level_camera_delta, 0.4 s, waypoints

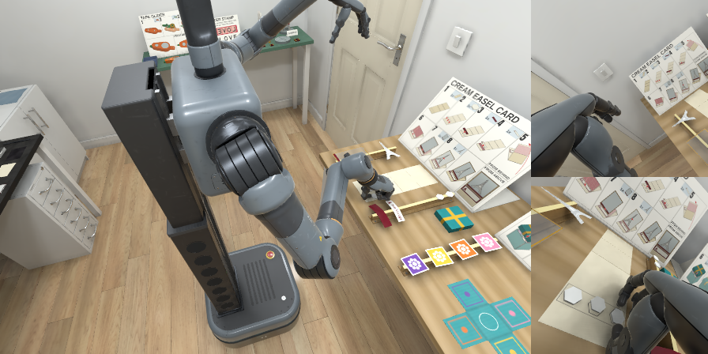R 343 778 618, 1 100 0, 100 -1 8, 15, tips 18 25 107, 26 67 108, 6 44 73, -13 40 65. L 256 332 955, 0 100 0, -96 0 -26, 96, tips 17 13 122, 29 -106 123, 6 -107 125, -18 -107 121. Base. Camera 778, -6 72 69, 100 8 0

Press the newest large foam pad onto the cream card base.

R483498495500500500499t499501501i500500501m500500502r500500502 L500500500 B500500500
